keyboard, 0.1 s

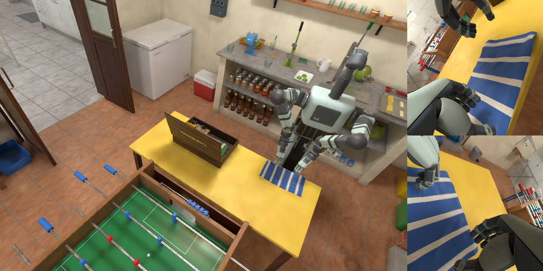R 604 1163 956, -6 99 13, -17 12 -98, 41, tips 13 13 105, 18 66 105, 3 66 106, -11 66 103. L 757 1212 920, 2 100 0, 81 -2 59, 40, tips 13 -13 104, 18 -66 105, 3 -66 105, -10 -66 102. Base. Camera 1281, 6 71 70, 100 -8 0

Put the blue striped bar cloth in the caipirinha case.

R> a1 f1 s6 q4 l1 L> a4 w1 e4
